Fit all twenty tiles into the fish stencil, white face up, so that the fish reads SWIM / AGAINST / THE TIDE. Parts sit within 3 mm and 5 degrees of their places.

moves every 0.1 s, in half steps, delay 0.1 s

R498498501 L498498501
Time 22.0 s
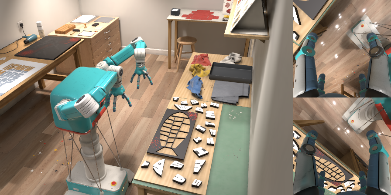C533 R448735604500600500530500596126t500427623i572500623m500572623r428500623e418694539 L481742676499600500470500404126t500573623i573500623m500427623r427500623e476701747

R498492501e508506498 L498492501e504504499
R498478501e518512499 L498478501e512508497
R498462501e523506500 L498462501e517504493
R496450501e521496502 L496450501e514492492
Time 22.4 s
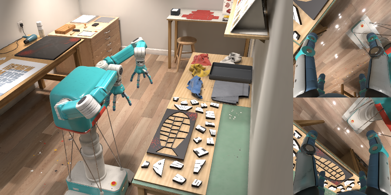C533 R448730604500600500529500596126t500427623i572500623m500572623r428500623e421695539 L481738676499600500470500405126t500573623i573500623m500427623r427500623e478702746

R497446503e518486505 L496446501e510484491
R499452502e514484504 L498452501e508482491
R500458500e511482503 L500458500e507482494
R500462500e509482504 L500460500e507480494
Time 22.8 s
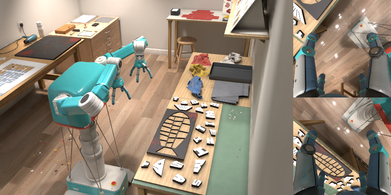C533 R448720604500600500529500596126t500427623i572500623m500572623r428500623e424692540 L481728676500600500470500404126t500573623i573500623m500427623r427500623e480697744

R498462501e511484503 L498462501e507484494
R498470501e511488503 L498472501e508488493
R498486501e511500501 Le507500496
hold
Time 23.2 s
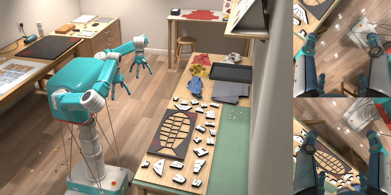C533 R448714604500600500529500596126t500427623i572500623m500572623r428500623e426689541 L481722676500600500470500404126t500573623i573500623m500427623r427500623e481695743

L498498501
hold
hold
B501500500
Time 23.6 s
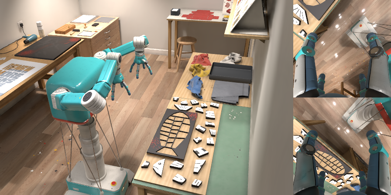C533 R448715604500600500529500596126t500427623i572500623m500572623r428500623e427690541 L481723676500600500470500404126t500573623i573500623m500427623r427500623e481695743

B507500504
B519500512
B533501522
B544501529
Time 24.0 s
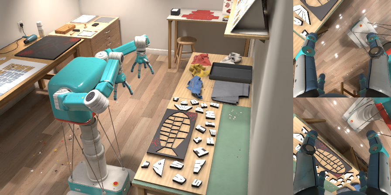C533 R454714603501600500528500596126t500427623i572500623m500572623r428500623e432690540 L485722677500600500472500404126t500573623i573500623m500427623r427500623e484695743

R506500500 L504500501 B553502534
B559503536
B561504532
B560504529
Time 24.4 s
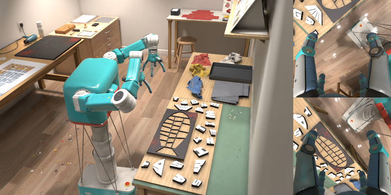C533 R487715606500600500515500599126t500427623i572500623m500572623r428500623e475690541 L508723683500600500485500401126t500573623i573500623m500427623r427500623e499695749

B555505523
B545506514
B534507503
R490494500 B521508490
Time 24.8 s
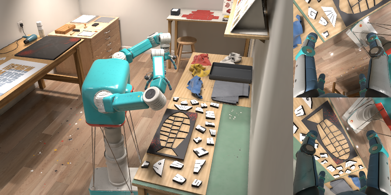C533 R511715611500600500505500600126t500427623i572500623m500572623r428500623e505690545 L524723690499600500495500400126t500573623i573500623m500427623r427500623e508695754

L494494498
hold
hold
hold
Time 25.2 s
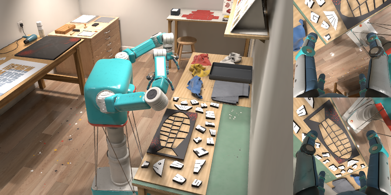C533 R511714609501600500508500600126t500427623i572500623m500572623r428500623e504690543 L526722687500600500492500400126t500573623i573500623m500427623r427500623e513695752

hold
hold
hold
hold
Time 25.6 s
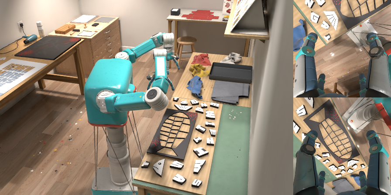C533 R511715609500600500508500600126t500427623i572500623m500572623r428500623e504690543 L527722687500600500492500400126t500573623i573500623m500427623r427500623e513695752

hold
hold
B500500500 E500505
E499526
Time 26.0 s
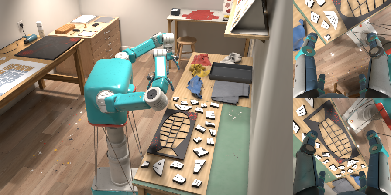C533 R511715609500600500508500600126t500427623i572500623m500572623r428500623e503690543 L527722687499600500492500400126t500573623i573500623m500427623r427500623e513695752

E499557
E498587
E498602
E498595
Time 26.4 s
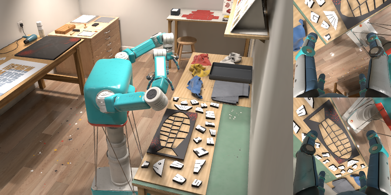C533 R511715609500600500508500600126t500427623i572500623m500572623r428500623e503690543 L527722687500600500492500400126t500573623i573500623m500427623r427500623e513695752

E499569
hold
hold
hold
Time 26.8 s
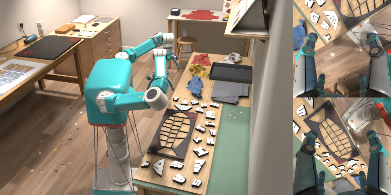C533 R511715609500600500508500600126t500427623i572500623m500572623r428500623e503690543 L527722687500600500492500400126t500573623i573500623m500427623r427500623e513695752

hold
hold
hold
hold
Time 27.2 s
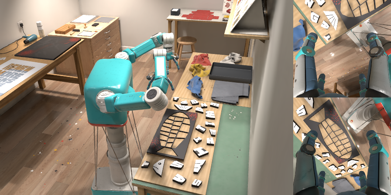C533 R511715609500600500508500600126t500427623i572500623m500572623r428500623e503690543 L527722687500600500492500400126t500573623i573500623m500427623r427500623e513695752

Li502500499r498500499
Li508500496r492500496
Li514500492r486500492
Li519500488r481500488
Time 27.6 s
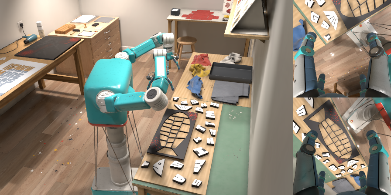C533 R511715609500600500508500600126t500427623i572500623m500572623r428500623e503690543 L527722687500600500492500400126t500573623i579500620m500427623r421500620e513695752

Li515500491r485500491
Li511500492r489500492
hold
Li503500497r497500497
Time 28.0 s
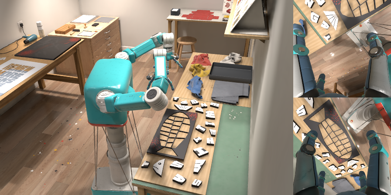C533 R511715609500600500508500600126t500427623i572500623m500572623r428500623e503690543 L527722687500600500492500400126t500573623i594500610m500427623r406500610e513695752

hold
Ri502500499r498500499
Ri509500496r491500496
Ri512500494r488500494
Ri519500488r481500488
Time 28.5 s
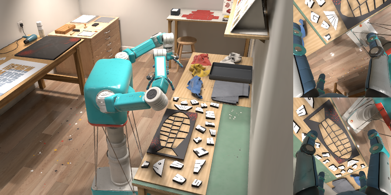C533 R511715609500600500508500600126t500427623i577500621m500572623r423500621e503690543 L527722687500600500492500400126t500573623i596500608m500427623r404500608e513695752

Ri515500490r485500490
Ri511500492r489500492
Ri507500495r493500495
hold
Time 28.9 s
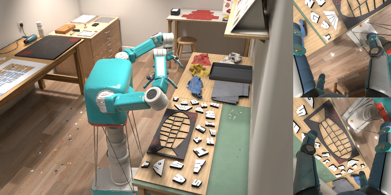C533 R511715609500600500508500600126t500427623i596500609m500572623r404500609e503690543 L527722687500600500492500400126t500573623i596500608m500427623r404500608e513695752

Rt500501500m500499500 Lt500499500m500501500
R497504492500496500500t500509500m500491500e495500490 L500500500500502500500t500491500m500509500
R497514482500490500500t500512500m500488500e486496475 L502504500500504500500t500488500m500512500e496496504
R493534462500478500500t500511500m500489500e470498450 L504512502500510500500t500489500m500511500e494494506
R491554438500466500500t500508499m500490499e452500427 L508520503500516500500t500492500m500511500e493494509
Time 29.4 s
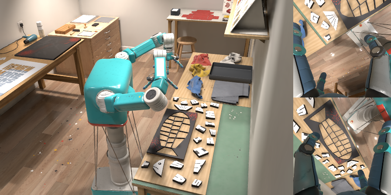C533 R511717606500600500503500600112t500437624i595500610m500563624r405500610e500689537 L528723687499600500489500401113t500563624i596500608m500437624r404500608e512695753

R490568423500458500500t500506500m500489500e446518416 L514530503500522500500t500494500m500511500e491496511
R490574419500454500500t500505500m500489500e448540420 L520538502500526498500t500495500m500511500e493500511
R488576419500454500500t500506500m500488500 L524546504500532498500t500495500m500511500e497506508
R490574419500454500500t500507500m500489500 L527552506500536500500t500494500m500511500e501516508
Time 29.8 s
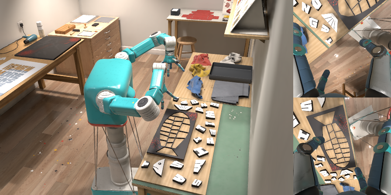C533 R509733590500600500472500596092t500445623i595500610m500551623r405500610e488697520 L531731687500600500472500404093t500555624i596500608m500449623r404500608e511695755

R490574419500452500500t500508500m500490500 L529556506500538500500t500493500m500511500
R488574419500452500500t500508500m500495500 L529556506500538500500t500492500m500512500
R488574419500454500500t500508500m500496500 L529556508500538498500t500492500m500505500
R490574419500454500500t500507500 L529556506500540498500t500492500m500505500
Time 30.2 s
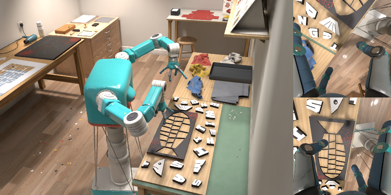C533 R508747574500600501444500583074t500453623i595500610m500541623r405500610e477704509 L537742689499600500449500414074t500548624i596500608m500460624r404500608e512700755

R490572419500454500500t500501500m500496500 L527556506500540500500t500491500
R490574419500454500500t500502500i499500501m500493499r501500501 L527556506500538500500t500498499i500500501m500506499r500500501
R490576419498452500500t500502499i501500499m500497499r499500499 L529556506500538498500t500497499i498500502m500508498r502500502
R490574419500452498500t500506499i499500500m500496499r501500500 L529556506500538498500t500498499i500500501m500502499r500500501
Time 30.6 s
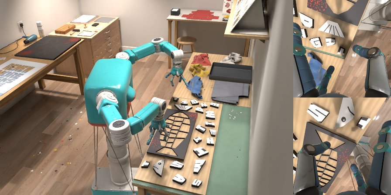C533 R506764557499600501419499559066t500458623i595500610m500537623r405500610e459707501 L543755690499600500426500432060t500539623i596500608m500465623r404500608e514707755

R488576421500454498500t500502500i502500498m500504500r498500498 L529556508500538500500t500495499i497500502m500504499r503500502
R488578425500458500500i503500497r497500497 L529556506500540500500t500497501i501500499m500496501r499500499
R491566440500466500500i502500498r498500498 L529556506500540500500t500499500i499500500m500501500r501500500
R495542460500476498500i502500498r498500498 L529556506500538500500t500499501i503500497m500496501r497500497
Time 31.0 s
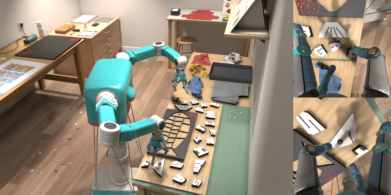C533 R504783538499600500404499526063t500461623i594500611m500538623r406500611e447708498 L550769691499600500408500460054t500535623i593500611m500469623r407500611e515716754

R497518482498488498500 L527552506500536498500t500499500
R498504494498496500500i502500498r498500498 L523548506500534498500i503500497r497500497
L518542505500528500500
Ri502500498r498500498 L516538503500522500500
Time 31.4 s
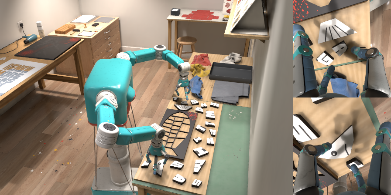C533 R504788534500600500402500518064t500461623i592500612m500539623r408500612e447708498 L555780693500600500402500482055t500535623i593500612m500466623r407500612e516721752

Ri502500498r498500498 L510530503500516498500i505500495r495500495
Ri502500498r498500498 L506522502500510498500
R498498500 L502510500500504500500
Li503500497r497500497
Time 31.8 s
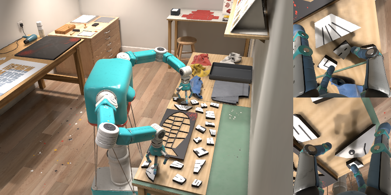C533 R504788534500600500402500518064t500461623i590500614m500539623r410500614e447708498 L558787693500600500400500496055t500534623i593500611m500466623r407500611e516725751

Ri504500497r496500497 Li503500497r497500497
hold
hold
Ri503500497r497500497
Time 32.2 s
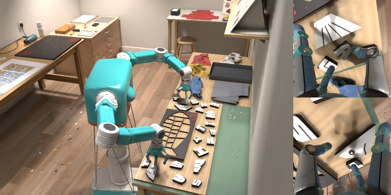C533 R504788534500600500402500518064t500461623i592500613m500539623r408500613e447708498 L558788693500600500400500496055t500534623i593500612m500466623r407500612e516725751

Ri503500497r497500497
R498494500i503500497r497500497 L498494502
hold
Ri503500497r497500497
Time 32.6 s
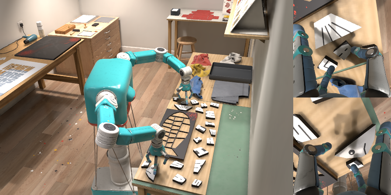C533 R503788534500600500402500518064t500461623i593500612m500539623r407500612e446708498 L558787693500600500400500496055t500534623i593500612m500466623r407500612e516725751

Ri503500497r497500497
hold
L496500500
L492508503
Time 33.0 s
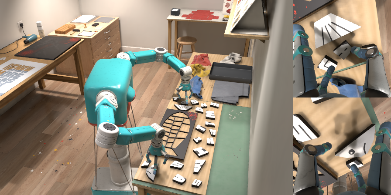C533 R503787534500600500402500518064t500461623i592500612m500539623r408500612e446708498 L558787693500600500400500496055t500534623i593500612m500466623r407500612e516725751

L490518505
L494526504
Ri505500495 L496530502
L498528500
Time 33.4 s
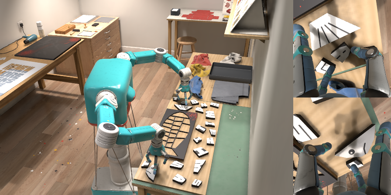C533 R503787534500600500402500518064t500461623i592500612m500539623r408500612e446708498 L557792694500600500400500496056t500534623i593500612m500466623r407500612e516727752

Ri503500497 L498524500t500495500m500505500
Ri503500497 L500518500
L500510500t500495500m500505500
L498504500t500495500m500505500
